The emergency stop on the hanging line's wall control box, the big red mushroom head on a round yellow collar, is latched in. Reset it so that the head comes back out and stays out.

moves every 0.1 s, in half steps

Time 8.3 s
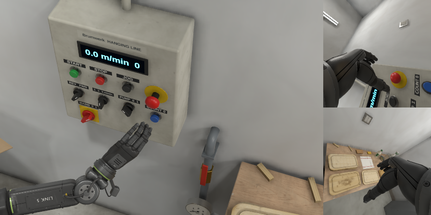C552 R559751357500600500590500543081t513490603i518589604m503590605r489590602l476588586e524719272 L493793463534500594433571524076t512505605i518417605m503416605r490416602l477416588e390805405

hold
hold
hold
hold
hold
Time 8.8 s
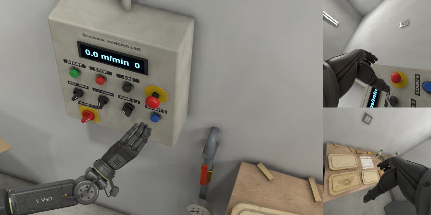C552 R559751357500600500590500543081t513490603i518589604m503590605r489590602l476588586e524719272 L492793463534500594433571524076t512505605i518417605m503416605r490416602l477416588e390805405

L500498497
hold
hold
hold
hold
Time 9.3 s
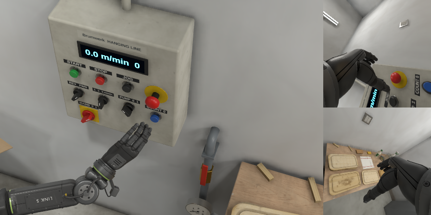C552 R559751357500600500590500543081t513490603i518589604m503590605r489590602l476588586e524719272 L492793463534500594433571524076t512505605i518417605m503416605r490416602l477416588e390805405

done
